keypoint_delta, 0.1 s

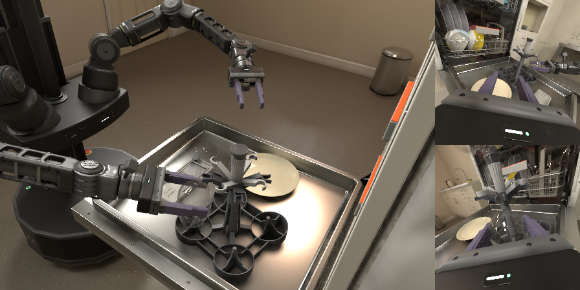R -13 564 537, 98 21 2, 2 1 -100, 81. L 123 489 858, 11 26 -96, -99 0 -11, 50. Camera 688, 2 60 80, 100 -4 0

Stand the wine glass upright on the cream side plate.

R484483500503488494503482506 L500500500
